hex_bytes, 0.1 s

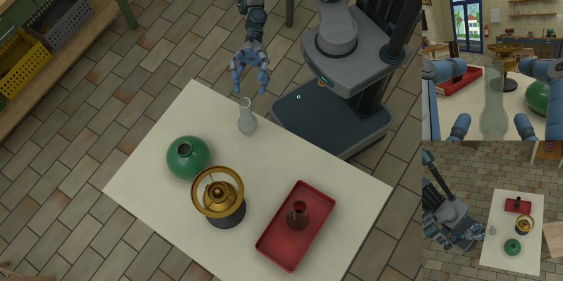R -48 1136 725, -14 0 -99, -70 71 10, 96, tips 0 -58 157, 58 0 157, 0 58 157, -58 0 157. Camera 2143, -14 90 41, 99 15 0

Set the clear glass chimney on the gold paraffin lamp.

7DA83485480080080070C8008498027B58008038007BD8008428007FF
